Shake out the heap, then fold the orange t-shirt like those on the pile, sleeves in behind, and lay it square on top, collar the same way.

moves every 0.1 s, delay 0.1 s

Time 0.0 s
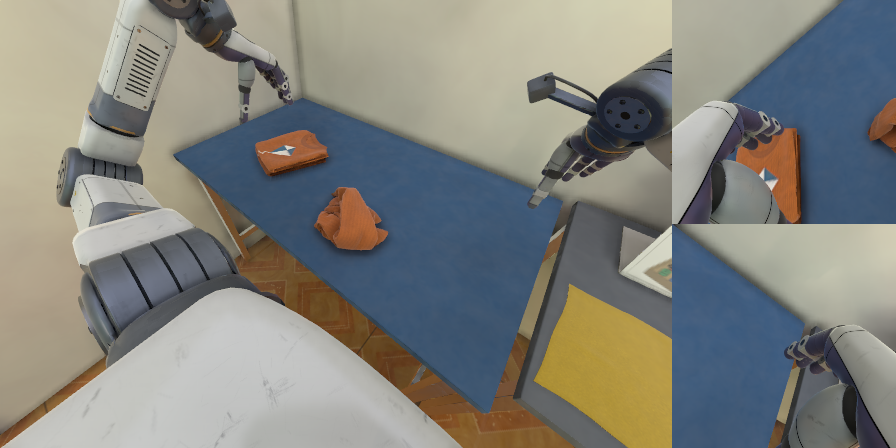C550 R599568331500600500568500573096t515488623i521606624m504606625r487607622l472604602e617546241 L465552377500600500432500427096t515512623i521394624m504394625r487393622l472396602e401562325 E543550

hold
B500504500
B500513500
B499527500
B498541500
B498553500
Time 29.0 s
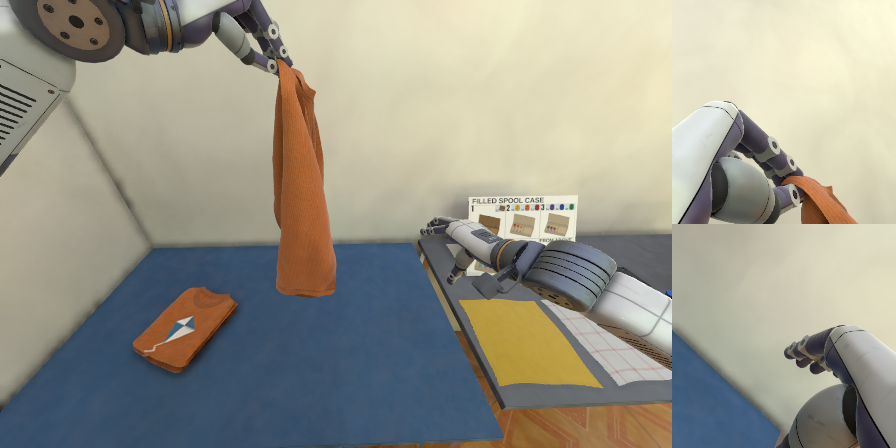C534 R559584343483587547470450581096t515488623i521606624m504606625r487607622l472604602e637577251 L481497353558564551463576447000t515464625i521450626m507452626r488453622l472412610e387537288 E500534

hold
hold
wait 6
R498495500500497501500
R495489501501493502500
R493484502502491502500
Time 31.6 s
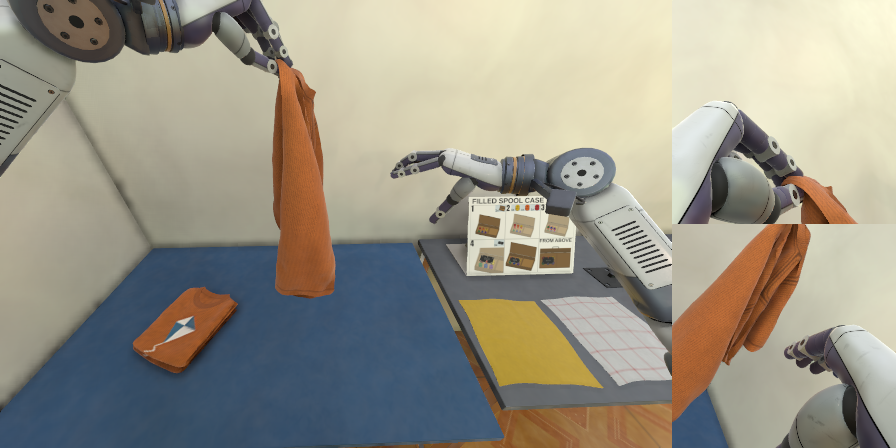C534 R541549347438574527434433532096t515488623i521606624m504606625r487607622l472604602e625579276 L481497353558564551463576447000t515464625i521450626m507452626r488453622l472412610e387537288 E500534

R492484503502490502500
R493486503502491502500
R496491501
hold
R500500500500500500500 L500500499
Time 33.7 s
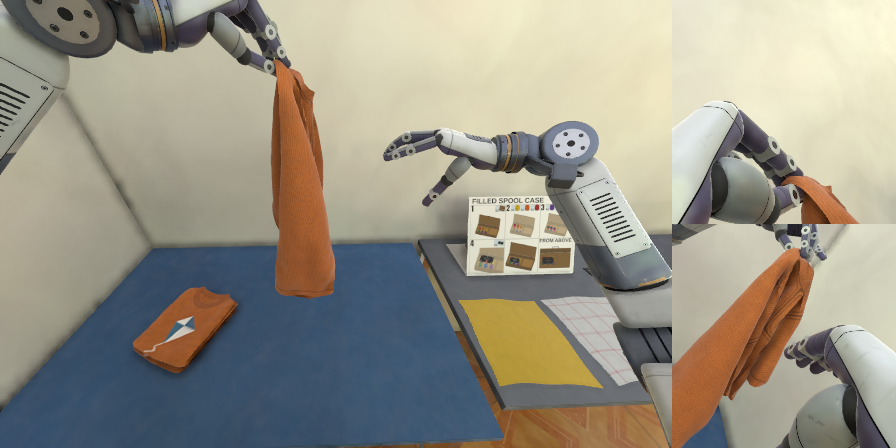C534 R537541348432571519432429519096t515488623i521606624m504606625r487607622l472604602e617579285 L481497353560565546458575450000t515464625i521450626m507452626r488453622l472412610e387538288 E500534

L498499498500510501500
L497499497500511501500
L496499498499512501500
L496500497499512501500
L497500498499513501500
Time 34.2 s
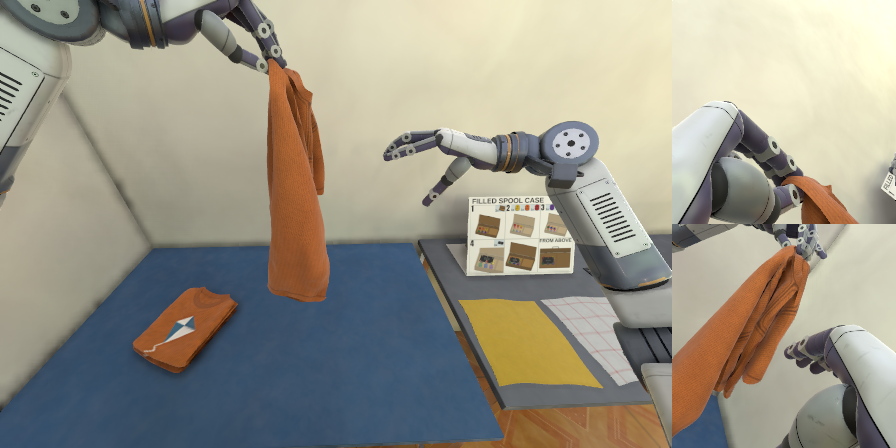C534 R537541348432571519432429519096t515488623i521606624m504606625r487607622l472604602e617579285 L479497351567566534448574458000t515464625i521450626m507452626r488453622l472412610e388541290 E500534

L497499497500514501500
L497500497499515502500
L496500497499516502500
L496500497499516502500
L496500497499516502500e514495510
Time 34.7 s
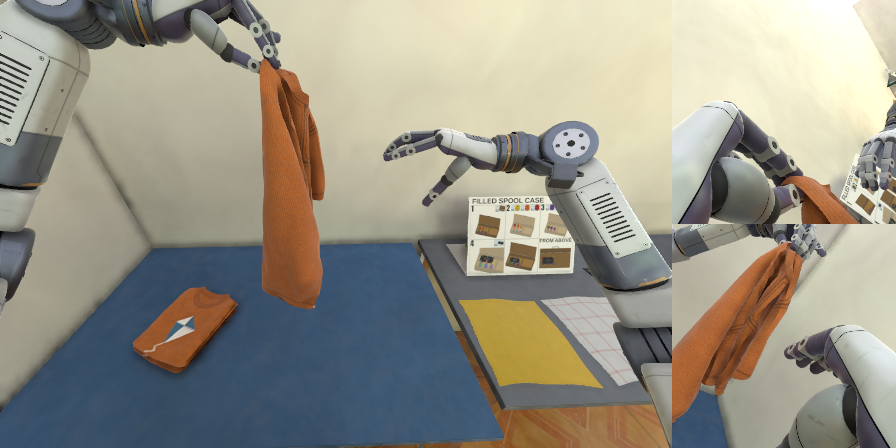C534 R537541348432571519432429519096t515488623i521606624m504606625r487607622l472604602e617579285 L478497349571568516437572471000t515464625i521450626m507452626r488453622l472412610e394544296 E500534

L497499497499516502500
L497499497499516502500
L497499497499515502500
L497500498499514502500
L497500498499514502500
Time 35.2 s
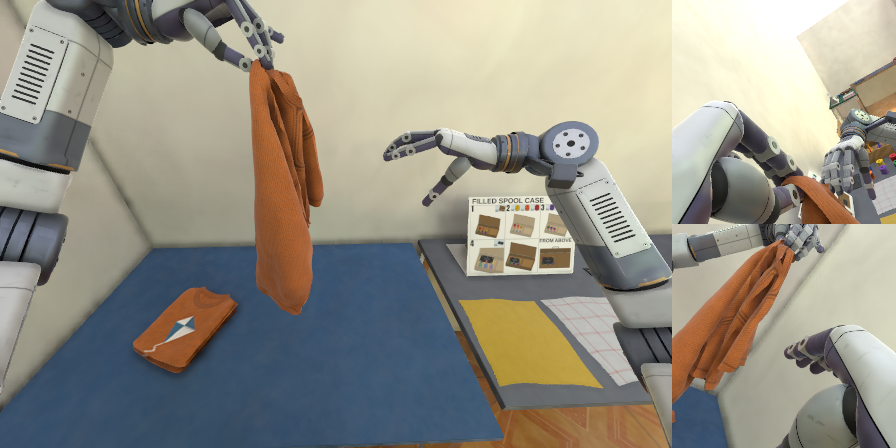C534 R537541348432571519432429519096t515488623i521606624m504606625r487607622l472604602e617579285 L476497347571571496429570488000t515464625i521450626m507452626r488453622l472412610e402542301 E500534

L497500497499513502500
L498499497499512501500
L498499497500511501500
L499500498500511501500
L498500498500510502500
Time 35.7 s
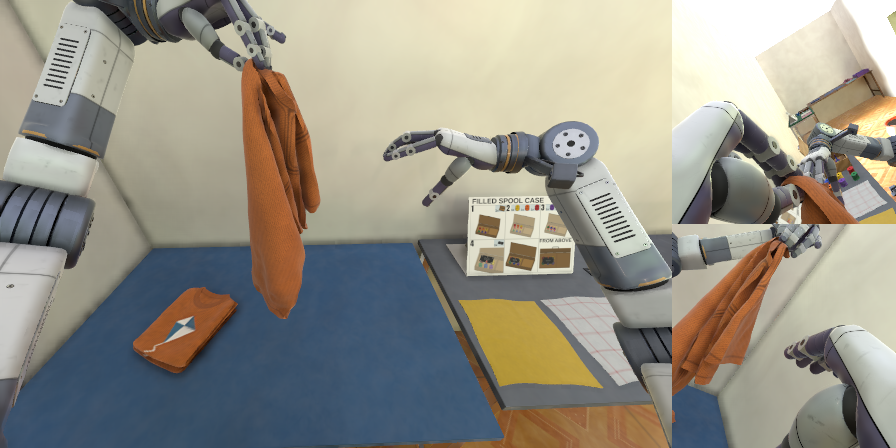C534 R537541348432571519432429519096t515488623i521606624m504606625r487607622l472604602e617579285 L475497345567572481427568503000t515464625i521450626m507452626r488453622l472412610e410538304 E500534

L499500499499509502500
L499499498499508501500
L499500498499507501500
L499500499500505501500
hold
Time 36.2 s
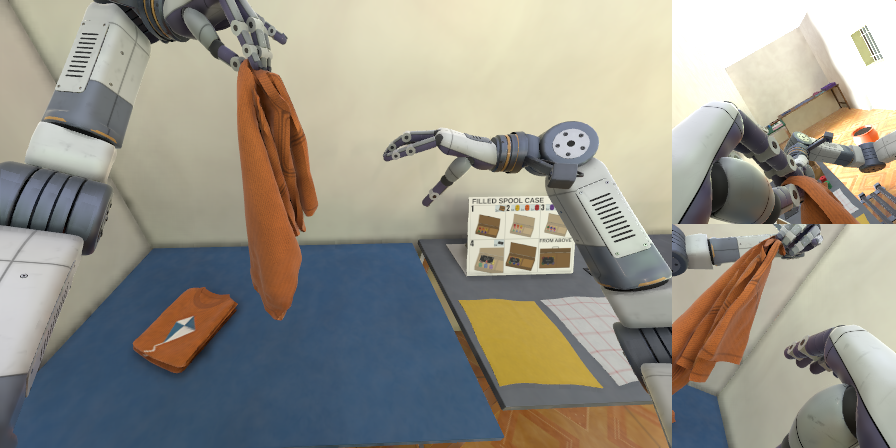C534 R537541348432571519432429519096t515488623i521606624m504606625r487607622l472604602e617579285 L474497344562573471427567512000t515464625i521450626m507452626r488453622l472412610e417534306 E500534

hold
hold
hold
hold
hold
hold
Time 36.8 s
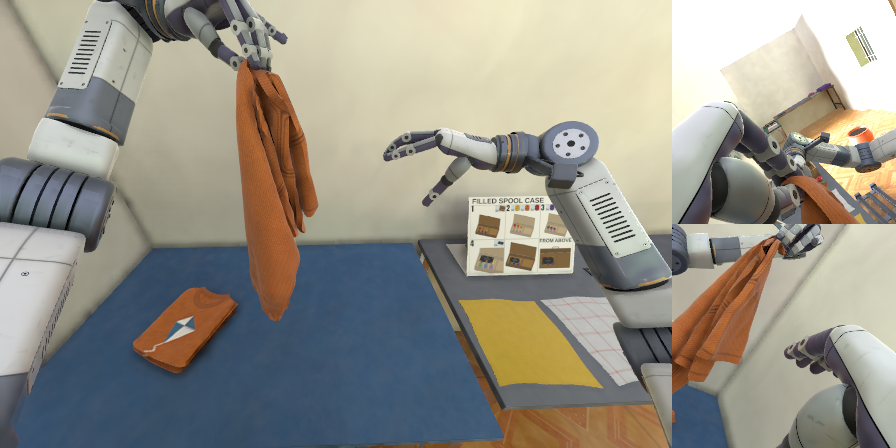C534 R537541348432571519432429519096t515488623i521606624m504606625r487607622l472604602e617579285 L474497344561573471427566513000t515464625i521450626m507452626r488453622l472412610e418533306 E500534

hold
hold
hold
hold
hold
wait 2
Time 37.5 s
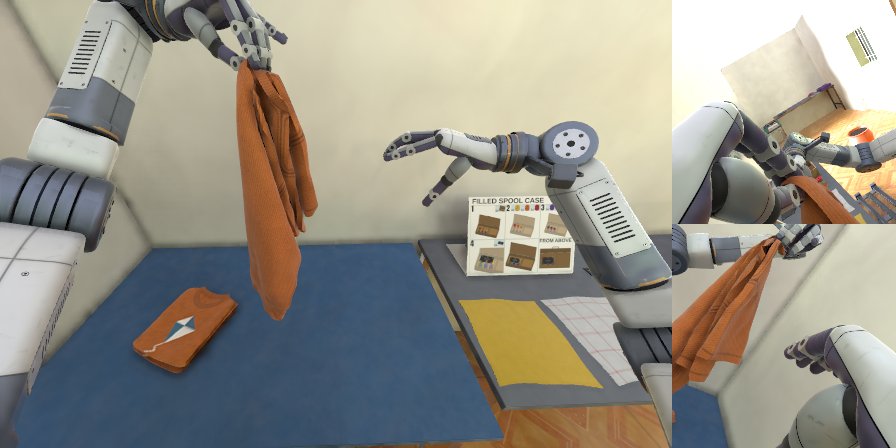C534 R537541348432571518432429519096t515488623i521606624m504606625r487607622l472604602e617579285 L474497344561573471426566513000t515464625i521450626m507452626r488453622l472412610e418533306 E500534

hold
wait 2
R498498500498502502500t500505501i500495501m500494500r500494500l500496502 L500500500500499500500
R496496499495504504500t500512501i500488501m500488500r500488500l500491505 L500500500500498500500
R494495499493506505500i500486501m500488500r500488500 L500500500500498500500
R494495498493506505500t500513500i500488500m500488500r500488500l500494503 L500499500500498500500
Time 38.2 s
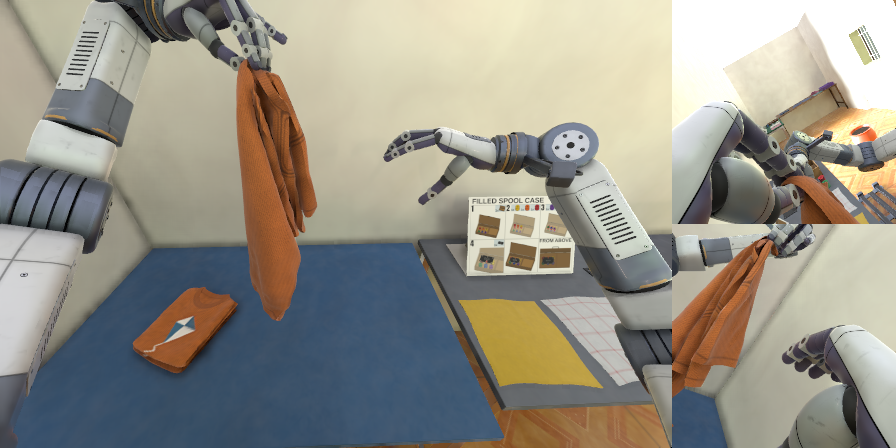C534 R535540348430569518435428524086t515496624i521597626m504598625r488598622l472599605e617579285 L474497344562573472426567512000t515464625i521450626m507452626r488453622l472412610e417533306 E500534

R494495498493506506500t500512500i500489500m500488500r500488500l501492503 L501499500500498500500
R493495498493506506500t500513500i500489500m500488500r500488500l501490502 L501500500500498500500
R493494499492507507500t500513500i500489500m500488500r500488500l500489502 L501500500500497500500
R492493499492508507500t500512500i500489500m500488500r500488500l500487500 L500500500500497500500
R492493498491508507500t500510500i500489500m500488500r500489500l500488500 L500500500500497500500
